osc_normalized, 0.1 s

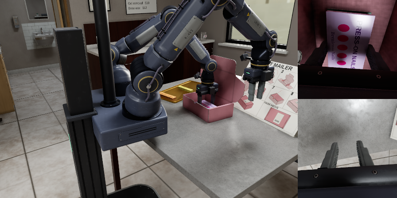R 482 -321 202, 0 0 -100, 100 0 0, 35. L 502 1 42, 0 0 -100, 100 -1 0, 74. Base. Camera -245 -912 545, 38 85 -37, 91 -42 -4

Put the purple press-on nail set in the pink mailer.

[0.000, 0.000, 0.000, 0.000, 0.000, 0.000, 0.36, -0.001, -0.001, -0.023, 0.000, 0.000, 0.000, -0.58, 0.000, 0.000, 0.000]
